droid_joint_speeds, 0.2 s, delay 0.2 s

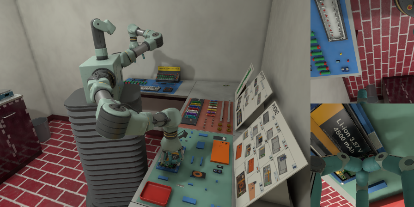R joints 96 76 -120 123 -126 82 -70, 349 -388 828, 0 0 -100, 10 -100 0, 1, tips 0 -8 133, 7 4 133, -7 4 133. L joints 109 24 63 108 21 128 86, 164 587 1123, 0 0 -100, 0 -100 0, 142, tips 0 82 147, 71 -41 147, -71 -41 147. Torso joints 347. Base. Camera 281 -1075 1450, 2 91 -42, 100 -4 -6

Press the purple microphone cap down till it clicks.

[-0.08, -0.01, -0.01, -0.01, -0.04, -0.09, 0.06, 1.00, 0.000, 0.007, -0.001, -0.009, -0.006, -0.001, 0.009, -0.006, -0.001, 0.00, 0.00, 0.00, 0.00, 0.00, 0.00, 0.00, 0.00, 0.000, 0.000, 0.000, 0.000, 0.000, 0.000, 0.000, 0.000, 0.000, 0.000, 0.000, 0.000, 0.00]
